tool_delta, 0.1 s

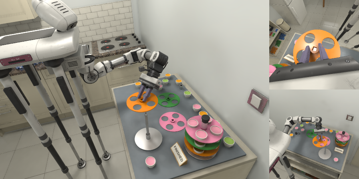R -22 543 684, -51 71 -49, -70 0 71, 29. Base. Camera 808, -7 58 81, 99 11 0

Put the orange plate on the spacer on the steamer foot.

R516461518500500501471 B500500500
